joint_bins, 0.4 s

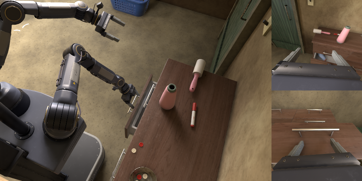R joints -21 100 -58 87 -137 -13 -117, 469 -366 647, 6 -53 -85, 99 11 0, 93. L joints -26 58 -3 65 61 43 82, 600 -208 1091, 16 -90 -41, -98 -18 0, 110. Torso joints 543. Camera -133 -592 1879, 47 18 -86, 39 -92 3

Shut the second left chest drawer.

165 112 130 117 119 140 104 217 128 128 128 128 128 128 128 255 128
